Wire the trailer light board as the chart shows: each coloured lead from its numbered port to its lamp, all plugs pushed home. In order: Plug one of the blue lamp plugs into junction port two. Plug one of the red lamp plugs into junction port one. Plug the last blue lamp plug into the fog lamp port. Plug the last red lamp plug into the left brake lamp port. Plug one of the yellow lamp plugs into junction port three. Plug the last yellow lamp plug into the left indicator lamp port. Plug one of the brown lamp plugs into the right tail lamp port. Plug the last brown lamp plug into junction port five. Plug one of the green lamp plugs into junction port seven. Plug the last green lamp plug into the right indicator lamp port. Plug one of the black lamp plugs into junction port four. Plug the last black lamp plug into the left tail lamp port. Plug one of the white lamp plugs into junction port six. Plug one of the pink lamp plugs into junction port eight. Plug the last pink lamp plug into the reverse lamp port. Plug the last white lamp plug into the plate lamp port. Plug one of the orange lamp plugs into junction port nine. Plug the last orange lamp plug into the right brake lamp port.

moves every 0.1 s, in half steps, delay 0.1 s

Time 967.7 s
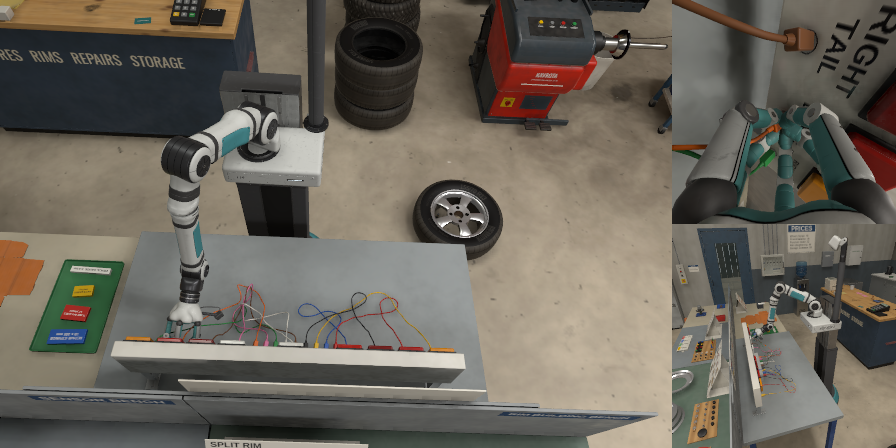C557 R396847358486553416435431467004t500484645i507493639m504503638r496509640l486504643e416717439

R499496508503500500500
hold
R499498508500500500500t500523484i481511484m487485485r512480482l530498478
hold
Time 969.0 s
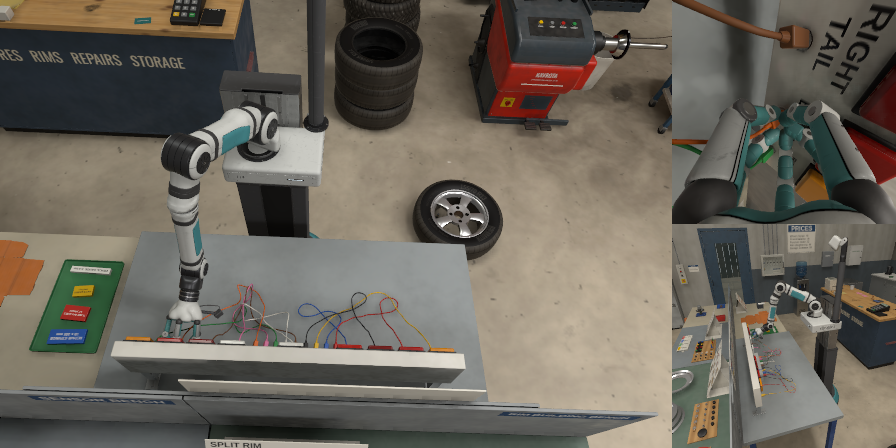C557 R396845359487553416435432467010t500480646i509492640m506505640r495511642l483503644e416714441

R501486531t500491499i513499504m508513504r492509503l490493501
R501484538t500487500i518497505m511518506r489513504l486492502
R505478551503498500500t500490502i517498505m510516506r490511505l489490503
R507470566504496499500i511499503m507511504r493508503l493493502
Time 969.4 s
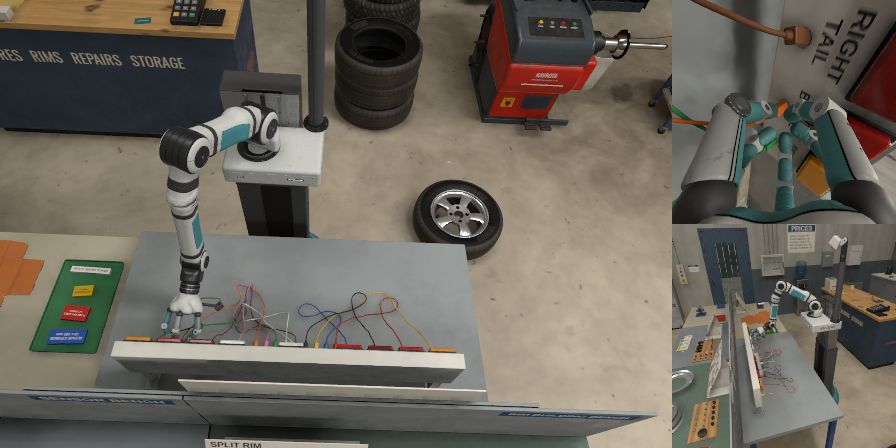C557 R396842366487554417435432467035t500470645i522490644m514518644r487521644l473497645e415709445

R501470581504496499500i506500502l497495501
R494474590507494499500i503500501r498502501
R477488589509492498500m501502500
R461502584510490499500r499501500
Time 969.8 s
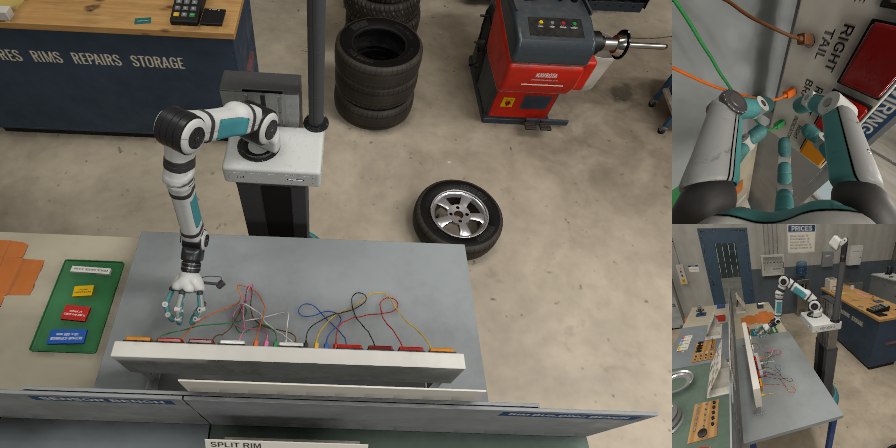C557 R396836384490558419436434461048t500467647i530490646m519525647r482526647l469491647e410700454

R454514575513488500500i501500500
R454520563513488500500r499500500
R462518548510490499500
R475512535509494498500
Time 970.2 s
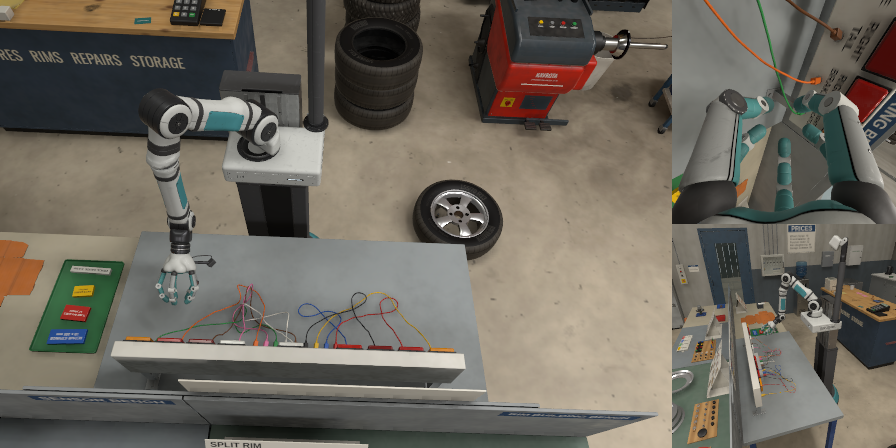C557 R386840400497564424440438450050t500467647i531490647m520527646r481527647l469490647e400700463

R489504520506496500500
hold
R501498502500500500500
hold
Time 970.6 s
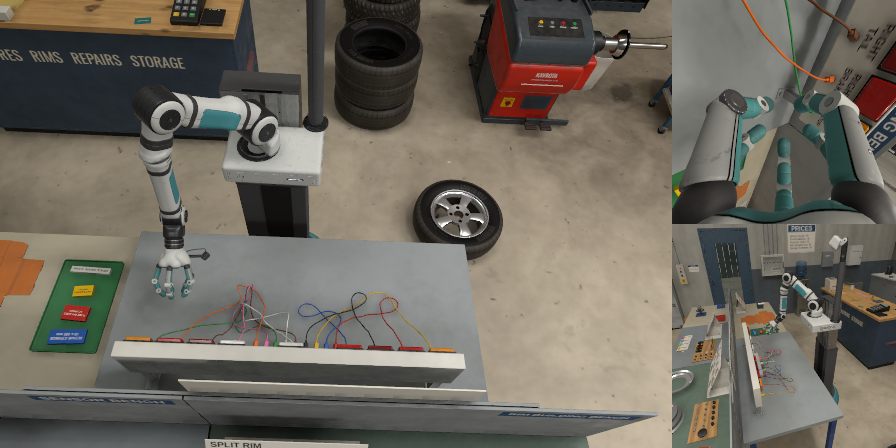C557 R384841403499567426441440446050t500467647i531490647m520527646r480527647l469490647e398700464

hold
hold
hold
hold
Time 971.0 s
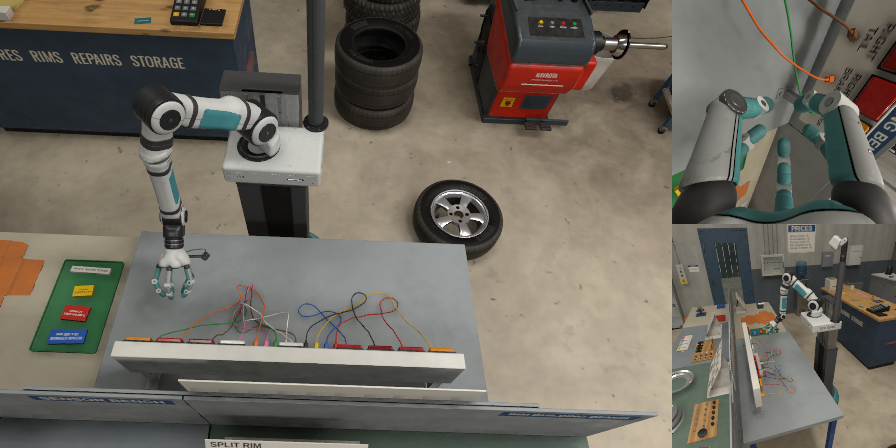C557 R384841403499567426441440447050t500467647i531490647m520527646r480527647l469490647e398700464

hold
hold
hold
hold
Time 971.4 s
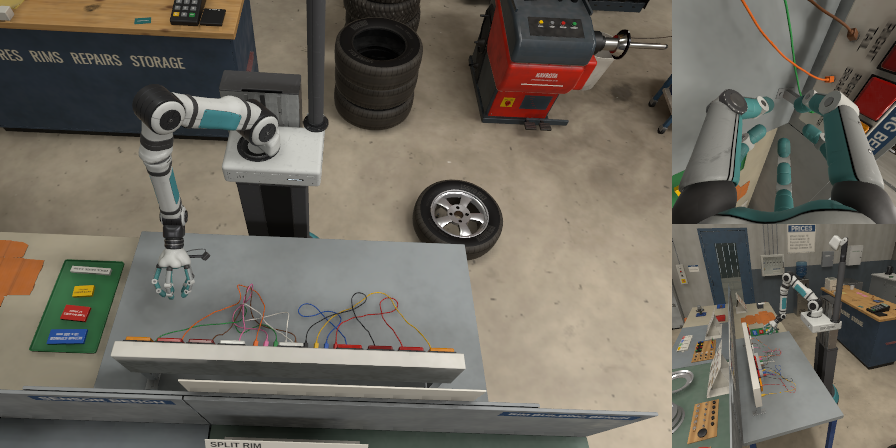C557 R384841403499567426441440447050t500467647i531490647m520527646r480527647l469490647e398700464

done
